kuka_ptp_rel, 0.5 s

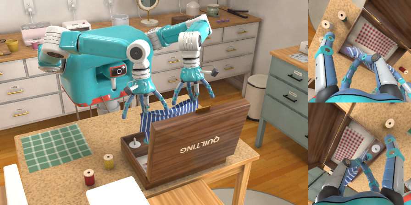R joints 124 35 -103 66 -61 79 65, 576 -92 213, 20 -1 -98, -95 25 -20, 0, tips 0 -2 121, 76 0 122, 0 12 121, -75 0 122. L joints 115 36 -88 63 -73 86 34, 589 103 215, 20 -1 -98, 94 -26 20, 0, tips 0 8 121, 75 0 122, 0 -5 119, -75 0 122. Torso joints 340. Base. Camera 1396 -550 794, -74 45 -50, 51 86 0

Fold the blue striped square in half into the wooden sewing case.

R: PTP_REL {A1 -1.94, A2 0.21, A3 -1.40, A4 4.48, A5 -2.90, A6 -4.50, A7 1.38}
R: GRIP(0.0)
L: PTP_REL {A1 -1.60, A2 0.37, A3 -3.12, A4 4.17, A5 -1.00, A6 -4.63, A7 1.93}
